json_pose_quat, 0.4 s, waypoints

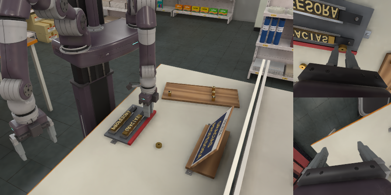R 294 -521 173, -1 1 -100, 0 100 1, 94. L 315 -21 36, 0 1 -100, -29 96 1, 25. Base. Camera 945 -686 751, -57 59 -57, 73 69 -2
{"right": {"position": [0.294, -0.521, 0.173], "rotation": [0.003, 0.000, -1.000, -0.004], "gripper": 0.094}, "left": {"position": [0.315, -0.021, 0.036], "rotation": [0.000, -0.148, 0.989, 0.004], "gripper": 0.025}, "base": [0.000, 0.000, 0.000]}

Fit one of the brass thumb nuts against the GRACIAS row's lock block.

{"right": {"position": [0.293, -0.521, 0.173], "rotation": [0.001, 0.000, -1.000, 0.000]}, "left": {"position": [0.340, -0.013, 0.044], "rotation": [-0.004, -0.148, 0.989, 0.003], "gripper": 0.000}}
